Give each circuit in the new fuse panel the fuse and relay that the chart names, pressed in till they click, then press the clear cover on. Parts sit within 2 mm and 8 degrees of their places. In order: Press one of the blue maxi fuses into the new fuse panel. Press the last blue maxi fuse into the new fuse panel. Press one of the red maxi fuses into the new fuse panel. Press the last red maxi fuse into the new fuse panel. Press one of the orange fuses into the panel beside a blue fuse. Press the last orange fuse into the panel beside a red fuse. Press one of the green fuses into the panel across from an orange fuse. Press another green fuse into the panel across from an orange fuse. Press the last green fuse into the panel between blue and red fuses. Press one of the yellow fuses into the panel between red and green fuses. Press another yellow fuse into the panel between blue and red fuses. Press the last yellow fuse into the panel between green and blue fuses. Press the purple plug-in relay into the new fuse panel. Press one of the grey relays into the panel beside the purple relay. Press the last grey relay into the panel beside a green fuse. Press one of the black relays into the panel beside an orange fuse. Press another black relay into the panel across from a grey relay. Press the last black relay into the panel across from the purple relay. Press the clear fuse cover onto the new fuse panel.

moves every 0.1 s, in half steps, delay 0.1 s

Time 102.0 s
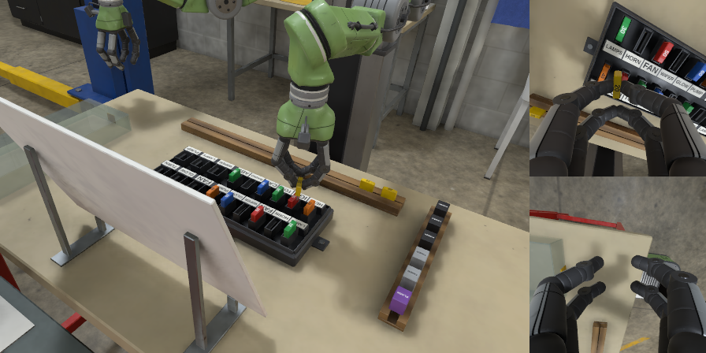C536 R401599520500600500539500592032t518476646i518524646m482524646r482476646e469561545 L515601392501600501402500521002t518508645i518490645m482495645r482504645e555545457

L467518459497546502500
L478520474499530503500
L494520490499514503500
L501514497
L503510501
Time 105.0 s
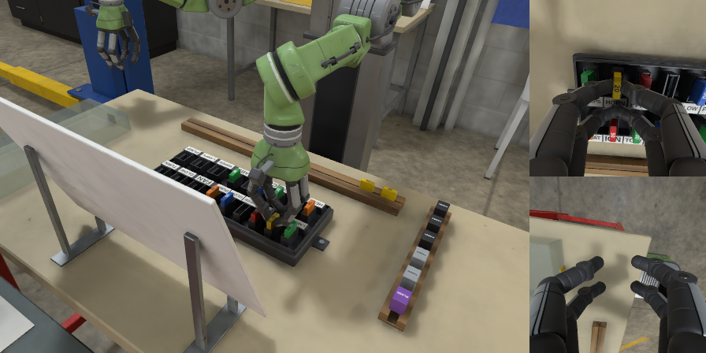C536 R401599520500600500539500592032t518476646i518524646m482524646r482476646e469561545 L507613383501600495414503551002t518507644i518490645m482495645r482504645e548545450

L504504502t500501500i500500501m500499500r500501500
L504502502t500501500i500499501r500501500
L505500504t500501499i500498500m500499499r500501499
L505494504t500501499i500498499m500499499r500501499
L504482502t500502500i500497500m500498500r500502500
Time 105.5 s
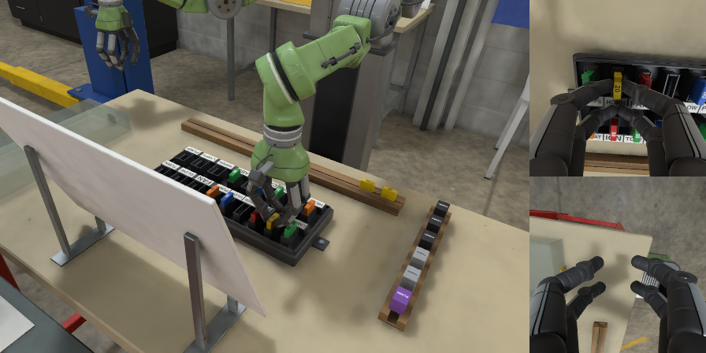C536 R400599520500600500539500592032t518476646i518524646m482524646r482476646e469561545 L507613383501600497414502551008t518511645i518488645m482492645r482507646e548545449

L504466502i500497500m500498500r500502500
L514456510500490500500t500504502i500497501m500494501r500508501
L526458522500476500500i500498501m500493501r500508500
L546474535500456500500t500503501r500507500
L562490548501440502500
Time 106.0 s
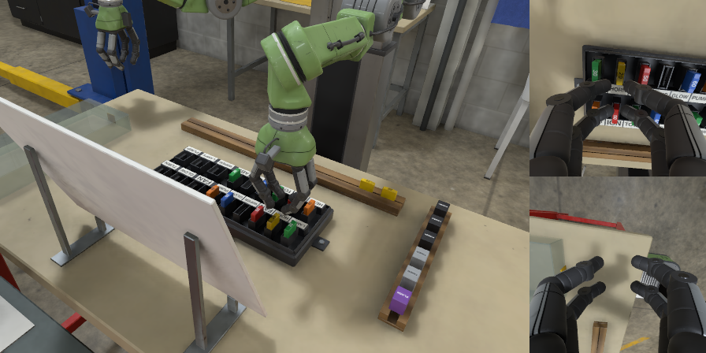C536 R401599520500600500539500592032t518476646i518524646m482524646r482476646e469561545 L510605385501600497409502541016t518515646i518484646m482486646r482514646e552545454

L574500557503428501500r500502501
L579500561503422501500
L581502560502420499500m500499500
L579502561502420499500
L579502561503422501500e546520561
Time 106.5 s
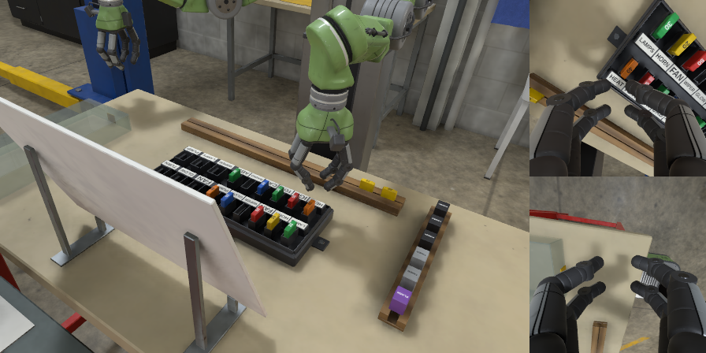C536 R401599520500600500539500592032t518476646i518524646m482524646r482476646e469560545 L527604398500600498401500485017t518516646i518484646m482484646r482517647e563553467

L579502561503422501500e544518562
L578510559503424501500t500501501e542520561
L572518556503428501500
L556528543502444499500
L537534528503464498500
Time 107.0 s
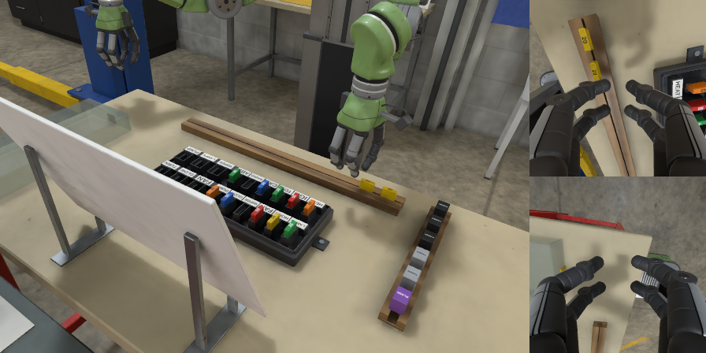C536 R401599520500600500539500592032t518476646i518524646m482524646r482476646e469560545 L546606413499600499432499427018t518517647i518484646m482483646r482517647e575559484

L519532514503482498500
L508524505
L503514501
hold
hold
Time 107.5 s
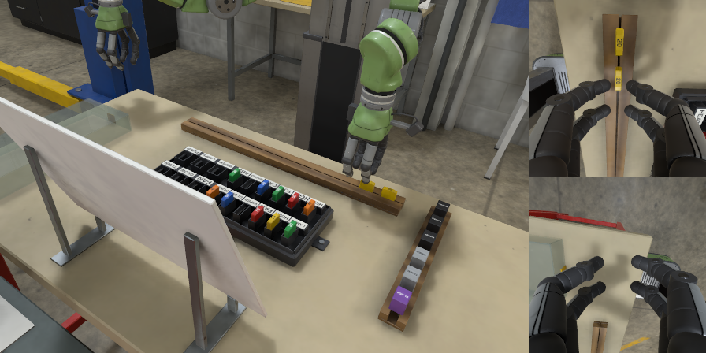C536 R401599520500600500539500592032t518476646i518524646m482524646r482476646e469560545 L551613417500600500446500416018t518517647i518484646m482483646r482517647e577563488

L501498502
hold
hold
L502512499
L502524499t500496500i500502501m500502501r500497500
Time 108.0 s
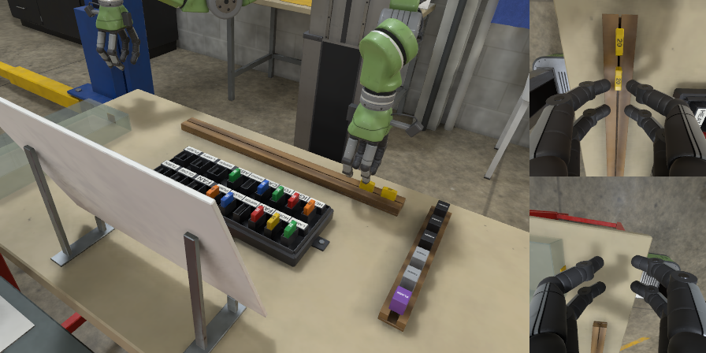C536 R401599520500600500539500592032t518476646i518524646m482524646r482476646e469560545 L551613417501600500446500416018t518517647i518484646m482483646r482517647e577563488

L503526501t500494500i500504501m500504501r500494500
L501518502t500494500i500505500m500505500
L502508503498500501500t500494500i500506500m500506500r500494500
L501502502t501494500i500506500m500506500r500494500
Lt501499500i500501500m500506500r500494500
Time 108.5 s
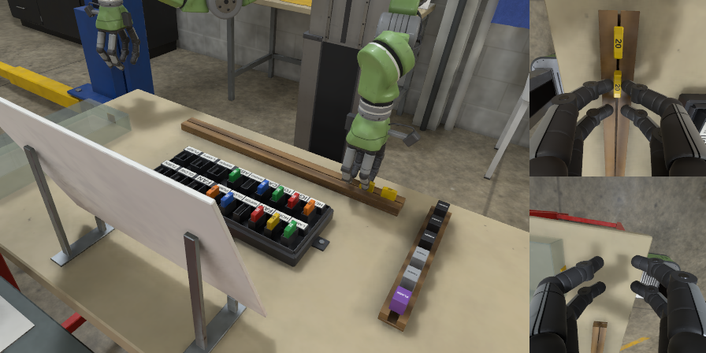C536 R401599520500600500539500592032t518476646i518524646m482524646r482476646e469560545 L551617416500600500446500416007t518511647i518488647m482488647r482511647e577565488

Lt500500499i500500499m500506500r500495500
Lt500481491i500526487m500522488r500478488
Lt500466478i500544468m500540468r500460468
Lt500458467i500554449m500549449r500451449
Lm500547452r500452451
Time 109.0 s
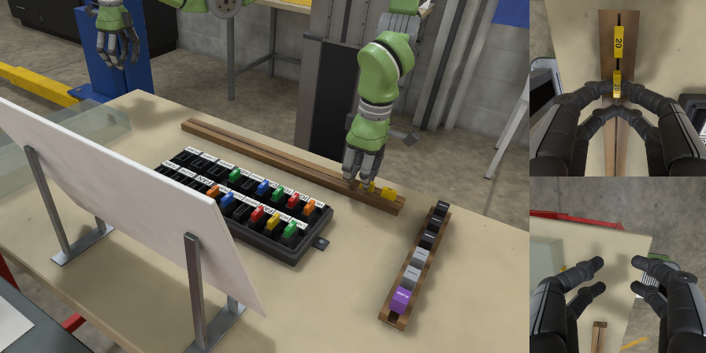C536 R401599520500600500539500592032t518476646i518524646m482524646r482476646e469560545 L551618416500600500446500416003t518507647i518489647m482495646r482505646e577565488

Lt500461469
Lr500453452
L501488502
L501478502
L503462501
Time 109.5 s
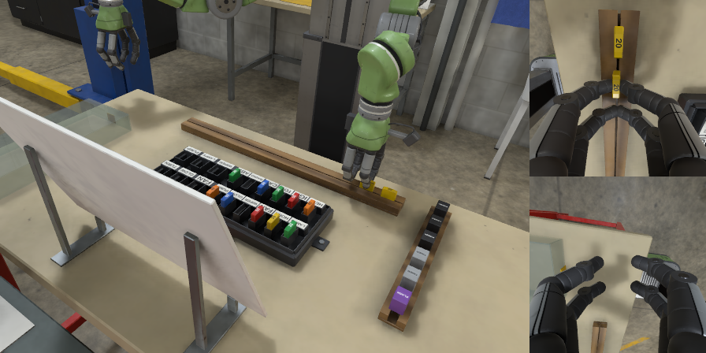C536 R401599520500600500539500592032t518476646i518524646m482524646r482476646e469560545 L551617416500600500446500416002t518506646i518489646m482496645r482504645e577565488

L500450500500502500500
L491444497500510500500
L476448492500520500500
L454456480502536499500
L434468471502552499500
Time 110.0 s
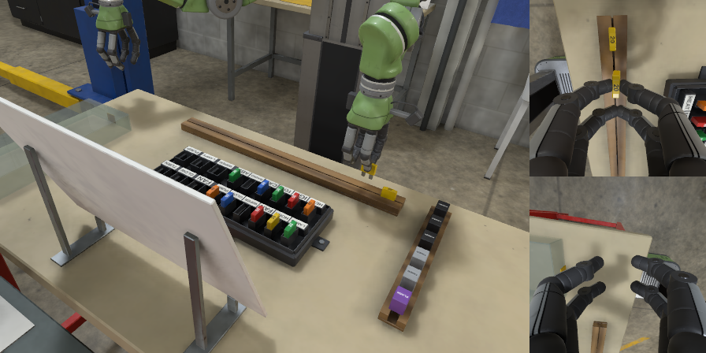C536 R401599520500600500539500592032t518476646i518524646m482524646r482476646e469560545 L548605416500600499440499420002t518506646i518489646m482496645r482504645e576560486

L421482465501564502500
L418494465499566503500
L416498466499568503500
L416498466498568501500
L415498464498568501500
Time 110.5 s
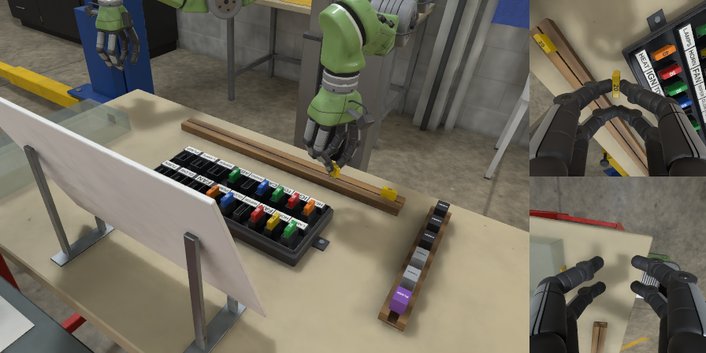C536 R401599520500600500539500592032t518476646i518524646m482524646r482476646e469561545 L529601407501600501408501462002t518506646i518489646m482496645r482504645e566553473

L415500464499566503500
L415500464499566503500
L415500464498568504500
L419504466498566504500
L426510469498560504500
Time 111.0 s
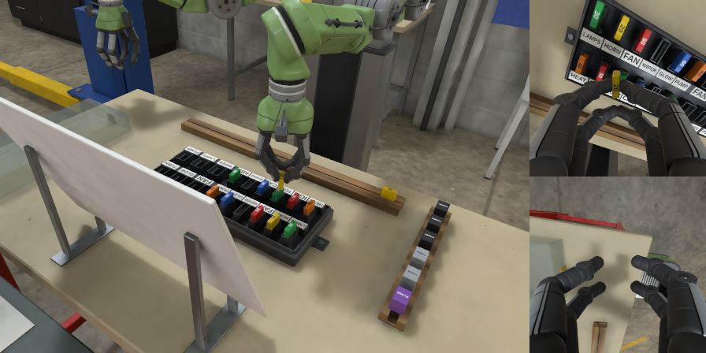C536 R401599520500600500539500592032t518476646i518524646m482524646r482476646e469561545 L506601398501600501402501521002t518506646i518489646m482496645r482504645e551545460

L444516476499546503500
L464520485499530503500
L485520491497516502500
L498516497
hold
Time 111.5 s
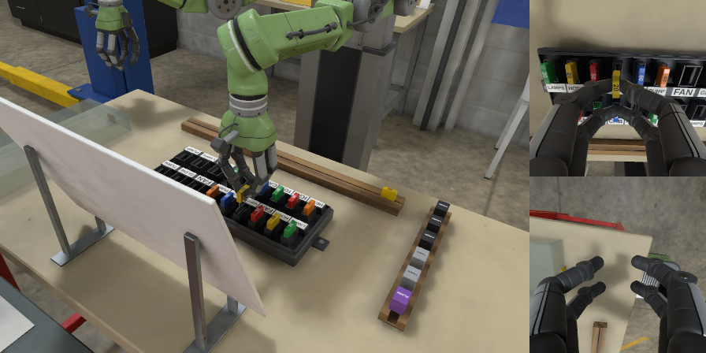C536 R400599520500600500539500592032t518476646i518524646m482524646r482476646e469561545 L493605392501600501416500554002t518506646i518489646m482496645r482504645e542540452

L504502502
L503500501
hold
hold
L501506502498500497500
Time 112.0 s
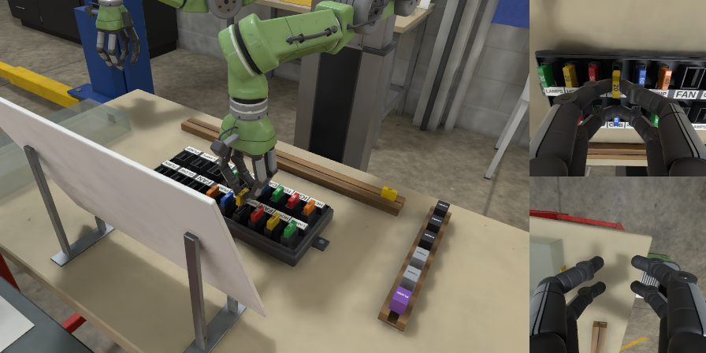C536 R400599520500600500539500592032t518476646i518524646m482524646r482476646e469560545 L493607392500600500416500554002t518506646i518489646m482496645r482504645e542541452

L500514504497502495500
L500516504497502495500
L502516503
L501514502
L503514501
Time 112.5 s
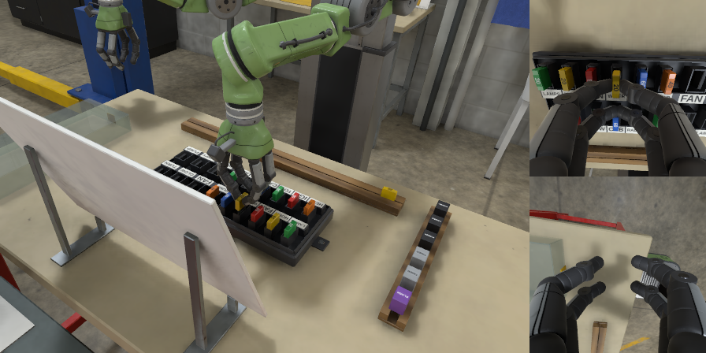C536 R400599520500600500539500592032t518476646i518524646m482524646r482476646e469560545 L493610392503600498417504555002t518506646i518489646m482496645r482504645e540542453

L504510502t500462470i501554448
hold
hold
hold
L504508502
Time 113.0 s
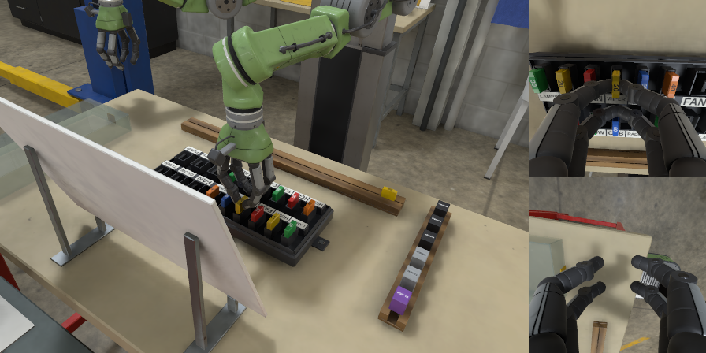C536 R401599520500600500539500592032t518476646i518524646m482524646r482476646e469560545 L493611392503600497417504555002t518506646i518489646m482496645r482504645e541543453

L504512502
L504518502t500462471i501554449
L504524502
L505530504
L504536502t500461469i500554451
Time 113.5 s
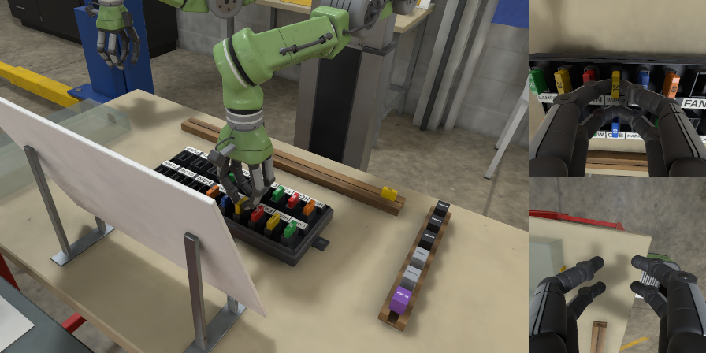C536 R401599520500600500539500592032t518476646i518524646m482524646r482476646e469560545 L493612392503600497416504555001t518506646i518489646m482496645r482504645e540543453

L504534502
hold
hold
L506516501t500478487i500533481m500529480r500470480
L506508501t500501500i500501500m500501500r500499500
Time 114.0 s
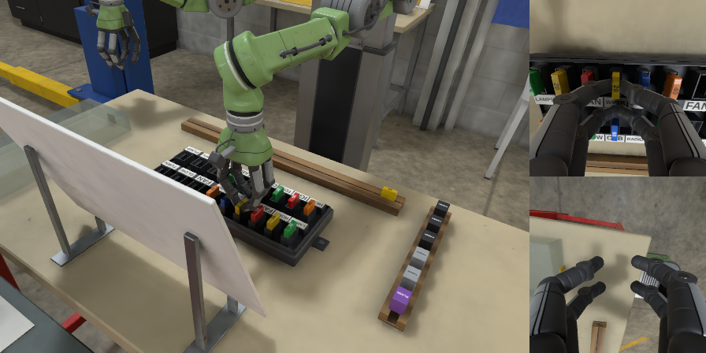C536 R401599520500600500539500592032t518476646i518524646m482524646r482476646e469561545 L492613392502600496416504555001t518506645i518489646m482496645r482504645e540544453

L506504501i500500501m500499500r500501500
L504502502t500501500i500499501r500501500
L504498502t500501499i500499499m500500499r500501499
L505494504t500502499i500499499m500499499r500501499
L505480504t500507500i500495499m500493500r500507500
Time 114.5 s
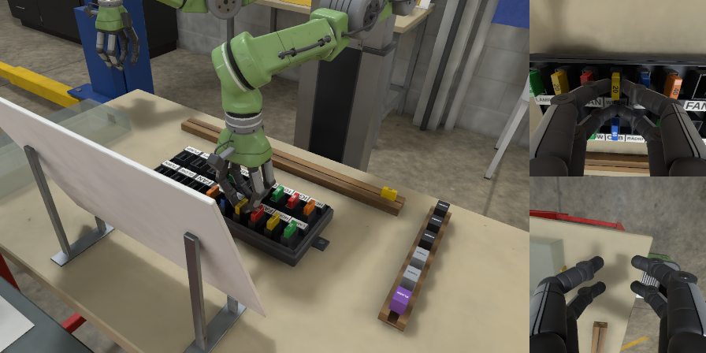C536 R400599520500600500539500592032t518476646i518524646m482524646r482476646e469561545 L492613392503600497417504555007t518509646i518486647m482493646r482507646e540543453

L507464503501498502500t500504501i500496500m500494501r500506501
L518458505500490500500t500505501i500496501m500493501r500508501
L538460511500476500500i500499501m500495501
L570474520498456501500i500501500
L600490526498436501500
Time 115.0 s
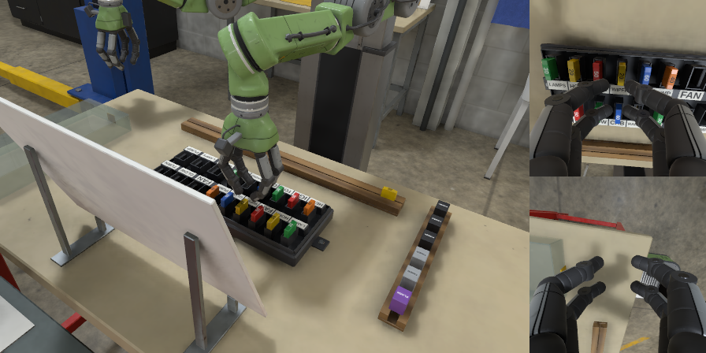C536 R400599520500600500539500592032t518476646i518524646m482524646r482476646e469560545 L496606393503600498413504548019t518516646i518481647m482485646r482515646e543542455

L617500530500426500500
L622500531501420502500
L623502533501418502500
L623502533503418501500
L623502533503418501500
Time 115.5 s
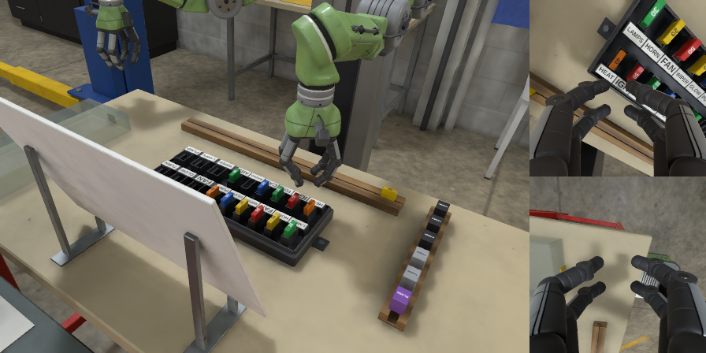C536 R401599520500600500539500592032t518476646i518524646m482524646r482476646e469560545 L524604400501600498401501487018t518517646i518483646m482484647r482517647e562553468

L620502532503420501500
L620510532503422501500
L612518530503428501500
L586528523502444499500e528518537
L556534516502462499500e516514525
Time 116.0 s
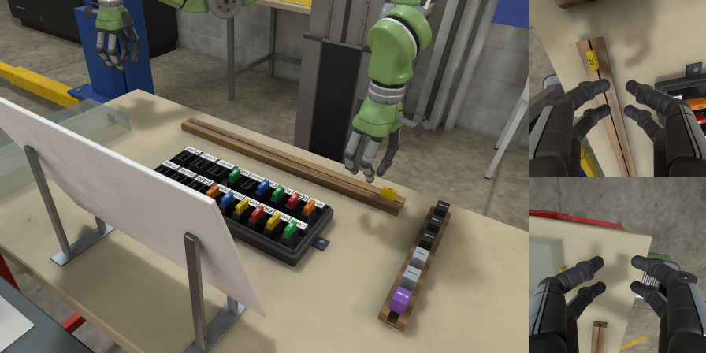C536 R401599520500600500539500592032t518476646i518524646m482524646r482476646e469560545 L556606409499600499436499423018t518517646i518483646m482484647r482517647e577560483

L529532508502482499500
L511526502
L503512501499498498500
L501504502
hold
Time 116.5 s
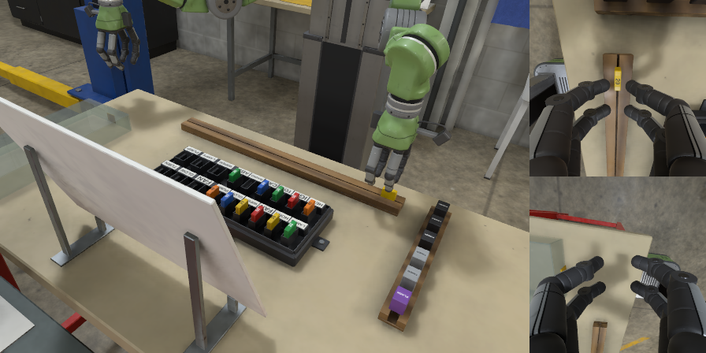C536 R401599520500600500539500592032t518476646i518524646m482524646r482476646e469561545 L561613410500600500446500416018t518517646i518483646m482484647r482517647e578562484

hold
L501510502500502500500
L500522500t500498500i500502500m500503500r500497500
L502526499t500496500i500504500m500505500r500495500
L503520501t500496500i500504500m500505500r500495500
